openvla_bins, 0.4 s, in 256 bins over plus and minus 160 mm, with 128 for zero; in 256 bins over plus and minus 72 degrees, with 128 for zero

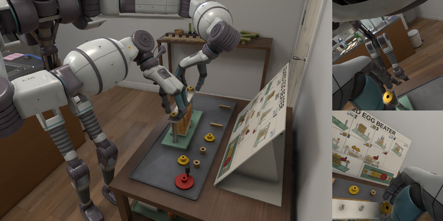R 26 5 822, 10 85 51, 67 32 -67, 34, tips 22 30 153, 34 85 154, 9 85 154. L 104 -103 983, 2 83 56, 94 18 -29, 36, tips 21 -29 153, 34 -86 155, 9 -86 154. Base. Camera 605, -6 -84 -54

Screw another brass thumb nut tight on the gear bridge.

128 128 128 125 91 104 75 128 128 128 128 129 128 128 128 128 128 127 128 125 91 104 76 128 128 128 128 128 128 128 129 128 128 128 128
